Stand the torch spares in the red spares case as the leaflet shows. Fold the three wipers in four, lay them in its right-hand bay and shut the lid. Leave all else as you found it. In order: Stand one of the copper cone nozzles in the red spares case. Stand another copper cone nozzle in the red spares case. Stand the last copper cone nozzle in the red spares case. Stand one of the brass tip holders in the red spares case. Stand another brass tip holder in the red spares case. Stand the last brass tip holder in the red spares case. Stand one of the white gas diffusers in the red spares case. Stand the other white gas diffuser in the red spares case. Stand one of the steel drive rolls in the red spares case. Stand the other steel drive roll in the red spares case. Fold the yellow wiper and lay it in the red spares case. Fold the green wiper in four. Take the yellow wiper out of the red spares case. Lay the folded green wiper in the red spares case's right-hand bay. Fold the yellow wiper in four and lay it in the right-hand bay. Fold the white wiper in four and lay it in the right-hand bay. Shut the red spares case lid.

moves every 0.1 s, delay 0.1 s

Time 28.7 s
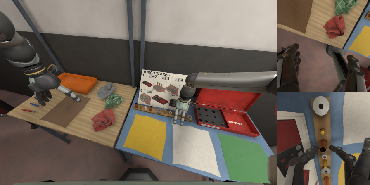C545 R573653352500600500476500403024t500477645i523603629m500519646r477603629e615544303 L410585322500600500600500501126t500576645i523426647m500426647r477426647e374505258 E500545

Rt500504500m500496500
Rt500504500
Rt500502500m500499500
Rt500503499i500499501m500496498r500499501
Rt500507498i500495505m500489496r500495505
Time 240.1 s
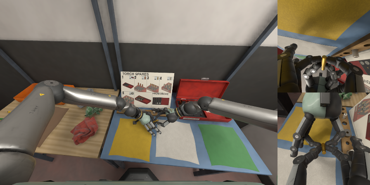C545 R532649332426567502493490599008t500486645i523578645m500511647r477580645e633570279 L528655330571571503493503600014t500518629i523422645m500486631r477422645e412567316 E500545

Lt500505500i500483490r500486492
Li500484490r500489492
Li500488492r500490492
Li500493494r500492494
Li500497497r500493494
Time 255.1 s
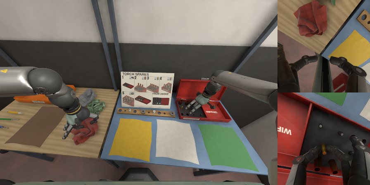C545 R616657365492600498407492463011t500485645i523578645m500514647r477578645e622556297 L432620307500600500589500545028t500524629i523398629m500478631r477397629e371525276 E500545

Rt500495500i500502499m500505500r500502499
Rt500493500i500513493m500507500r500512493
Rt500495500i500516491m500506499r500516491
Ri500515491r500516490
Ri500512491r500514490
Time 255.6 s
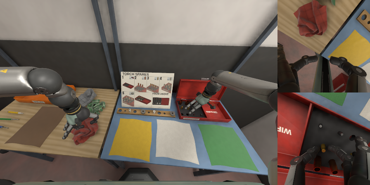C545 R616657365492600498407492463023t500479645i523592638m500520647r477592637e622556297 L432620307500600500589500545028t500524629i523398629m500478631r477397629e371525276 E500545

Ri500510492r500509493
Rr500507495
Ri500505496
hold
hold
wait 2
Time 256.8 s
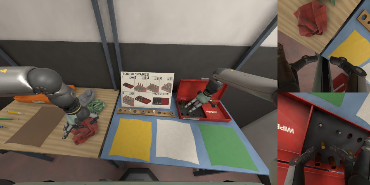C545 R616650365492600499407492463028t500476645i523603629m500522647r477602629e623552296 L432620307500600500589500545028t500524629i523398629m500478631r477397629e371524275 E500545

R491475497
R485481497500495500500
R481489496499490500500
R473494495499487500500
R467497494499486501500
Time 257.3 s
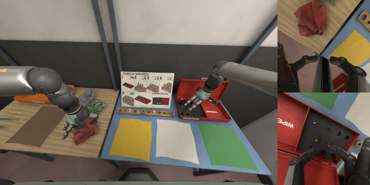C545 R607642363492600497413492452028t500476645i523603629m500522647r477602629e623548296 L432620307500600500589500545028t500524629i523398629m500478631r477397629e371524276 E500545

R464498494499485501500
R464498494500485500500
R463498493500485500500
R464498493499485501500
R464498493499486501500e485495513
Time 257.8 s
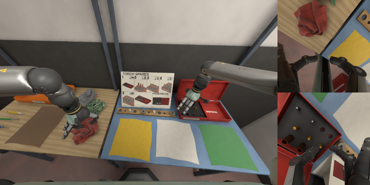C545 R587642360493600494430491429028t500476645i523603629m500522647r477602629e619547299 L432620307500600500589500545028t500524629i523398629m500478631r477397629e371524276 E500545

R464498494499486500500
R464498494499485500500
R464499494499485501500
R463499495500485501500
R461500497500486500500e477497516
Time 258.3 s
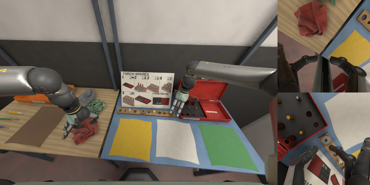C545 R568641357495599491453490413028t500476645i523603629m500522647r477602629e610545306 L432620307500600500589500545028t500524629i523398629m500478631r477397629e371524275 E500545

R459500499500486500500e470489518
R458500500500486501500e467490518
R457500500500486500500
R458500500500486500500
R460501501500486501500
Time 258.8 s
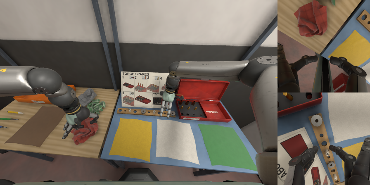C545 R545642357498599490478489403028t500476645i523603629m500522647r477602629e594541315 L432620307500600500589500545028t500524629i523398629m500478631r477397629e371524275 E500545

R465502501500488501500
R473505500501491500500
R481509499501493500500
R490514498
R497517499
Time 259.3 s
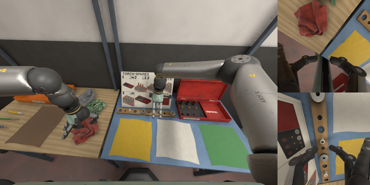C545 R531646357499599490494490401028t500476645i523603629m500522647r477602629e582544319 L432620307500600500589500545028t500524629i523398629m500478631r477397629e372524275 E500545

R500515499
R501511499
R501506499
hold
hold
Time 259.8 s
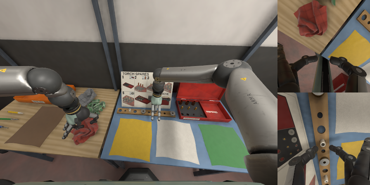C545 R531652357499599490493490401028t500476645i523603629m500522647r477602629e581547320 L432620307500600500589500545028t500524629i523398629m500478631r477397629e371524275 E500545

hold
hold
hold
R502499499
R503499499
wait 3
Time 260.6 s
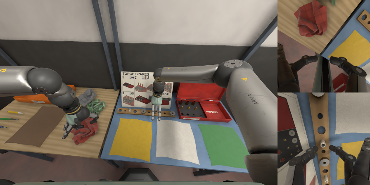C545 R531652357499599490493490401028t500476645i523603629m500522647r477602629e582547320 L432620307500600500589500545028t500524629i523398629m500478631r477397629e371524275 E500545

R500502499t500501500m500499500
R500504499
R500506498
R500507499
R500508499
R500508499
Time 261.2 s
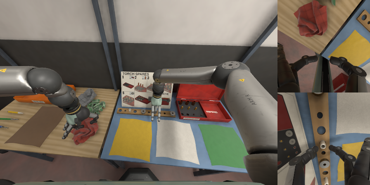C545 R531655357499599490493490401027t500477645i523603629m500521646r477602629e581550320 L432620307500600500589500545028t500524629i523398629m500478631r477397629e371524275 E500545

R501507498
R501505498
R501502499
hold
hold
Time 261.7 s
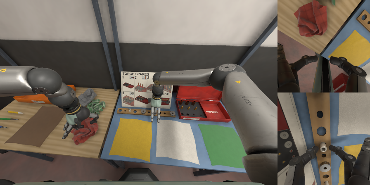C545 R531658357499599490493490401027t500477645i523603629m500521646r477602629e580551320 L432620307500600500589500545028t500524629i523398629m500478631r477397629e371524275 E500545

Rt500503500m500499500
Rt500506500m500495500
hold
Rt500506500m500495500
Rt500506500m500495500
Rt500506500m500495500
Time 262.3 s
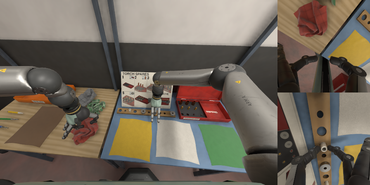C545 R531658357499599490493490401016t500483645i523603629m500517647r477602629e580551320 L432620307500600500589500545028t500524629i523398629m500478631r477397629e371524275 E500545

Rt500502499m500498499
Rt500504498i500498502m500492497r500498502
Rt500506497i500494505m500489496r500494505
Ri500493506m500490496
Rt500507497i500493506m500490496r500493505
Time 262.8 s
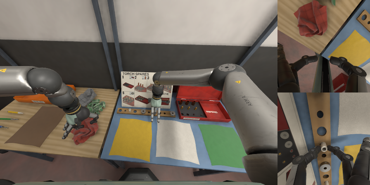C545 R531658357499599490493490401013t500484645i523598633m500515646r477598633e580551320 L432620307500600500589500545028t500524629i523398629m500478631r477397629e371524275 E500545

Ri500494505r500494505
Ri500493505r500493505
Rr500493504
Ri500496503r500494504
Ri500496502r500493504
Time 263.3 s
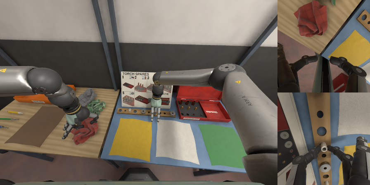C545 R531658357499599490493490401013t500485645i523590639m500515646r477588640e580551320 L432620307500600500589500545028t500524629i523398629m500478631r477397629e371524275 E500545

Rr500493504
hold
Ri500496502r500496502
Ri500495503r500496502
hold
hold
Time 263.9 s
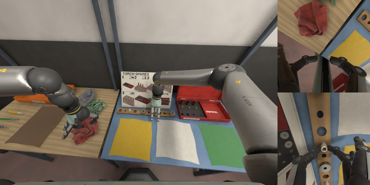C545 R531658357499599490493490401013t500485645i523583643m500515646r477581644e580551320 L432620307500600500589500545028t500524629i523398629m500478631r477397629e371524275 E500545

R501497499
R501496499
R500495499
R500495499
hold
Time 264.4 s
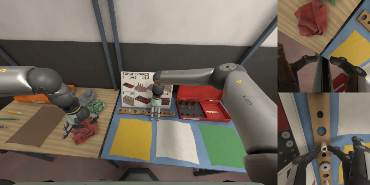C545 R531656357499599490493490401013t500485645i523581644m500515646r477579645e580550320 L432620307500600500589500545028t500524629i523398629m500478631r477397629e371524275 E500545

hold
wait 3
R501496498
R501493498
R501490499e498492500
R501488499
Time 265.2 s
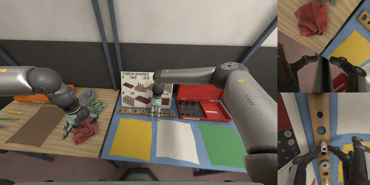C545 R531654357499599490493490401013t500485645i523581644m500515646r477579645e581548320 L432620307500600500589500545028t500524629i523398629m500478631r477397629e371524275 E500545

R501484500
R501482499
R504480498
R508479498
R516485498
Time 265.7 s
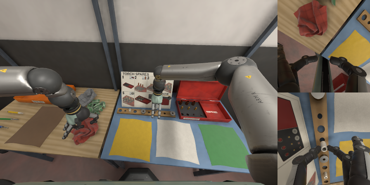C545 R532645357499600490493490401013t500485645i523581644m500515646r477579645e584542319 L432620307500600500589500545028t500524629i523398629m500478631r477397629e372524275 E500545

R524493497
R527498497
R528499497
R527499497
R527499496
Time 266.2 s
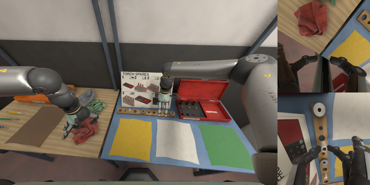C545 R544643356499600490493490401013t500485645i523581644m500515646r477579645e594541315 L432620307500600500589500545028t500524629i523398629m500478631r477397629e371524275 E500545

R527499496
R527499497
R527499497e512498493
R527500496e512495492
R526499496e513499492
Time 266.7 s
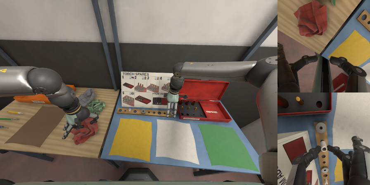C545 R559642355499600490493490401013t500485645i523581644m500515646r477579645e603539310 L432620307500600500589500545028t500524629i523398629m500478631r477397629e371524275 E500545

R526499497e513501492
R527500497
R527499497
R527498497
R526499496500499500500
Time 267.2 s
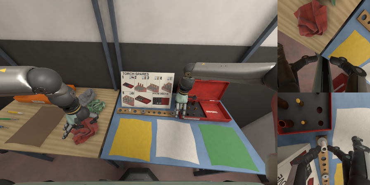C545 R573642354499600490493490401013t500485645i523581644m500515646r477579645e612539304 L432620307500600500589500545028t500524629i523398629m500478631r477397629e371524275 E500545

R526501496
R523502497
R517506498
R511511498
R506513498
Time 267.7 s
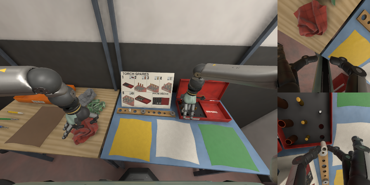C545 R585644353499600490494490401013t500485645i523581644m500515646r477579645e616541301 L432619307500600500589500545028t500524629i523398629m500478631r477397629e371524276 E500545

R502511499
R500509499
R499507498
hold
hold
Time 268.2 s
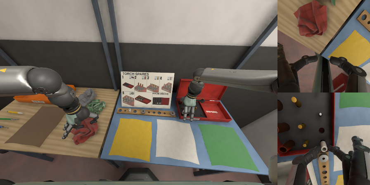C545 R586650353499599490494490401013t500485645i523581644m500515646r477579645e616543301 L432620307500600500589500545028t500524629i523398629m500478631r477397629e371524275 E500545

hold
R500499499
hold
hold
R499499499
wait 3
R500500499
R500502499
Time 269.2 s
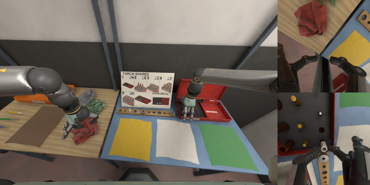C545 R586650353499600490494490401013t500485645i523581644m500515646r477579645e616543301 L432620307500600500589500545028t500524629i523398629m500478631r477397629e371524275 E500545

R501503500
R501503500e499508502
R500503499e502509500
R501503498e500506501
R500503499e498501502
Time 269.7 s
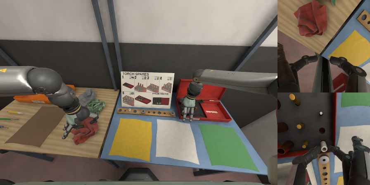C545 R586653353499599490494490401013t500485645i523581644m500515646r477579645e616547301 L432620307500600500589500545028t500524629i523398629m500478631r477397629e371524275 E500545

R499503499e497503503
R500503499e497503503
R501504499
R500499499
R501498498
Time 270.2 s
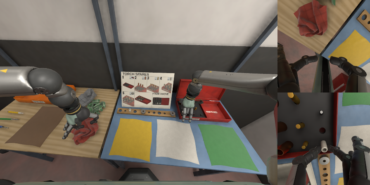C545 R586653354499600490494490401013t500485644i523581644m500516646r477579645e616547302 L432620307500600500589500545028t500524629i523398629m500478631r477397629e371524276 E500545

hold
hold
hold
hold
R500498499
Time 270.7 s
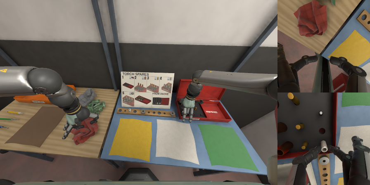C545 R586653353499600490494490401013t500485644i523581644m500516646r477579645e616547302 L432620307500600500589500545028t500524629i523398629m500478631r477397629e371524276 E500545

R500497499
R500497499
R499497499
hold
R498498500
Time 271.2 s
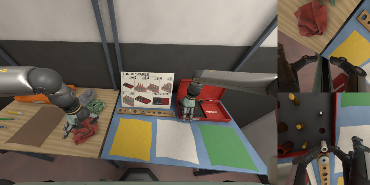C545 R586652353499600490494490401013t500485644i523581644m500516646r477579645e616546302 L432620307500600500589500545028t500524629i523398629m500478631r477397629e371524276 E500545

hold
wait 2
R500500499
R500501499
R500501499
R500501499
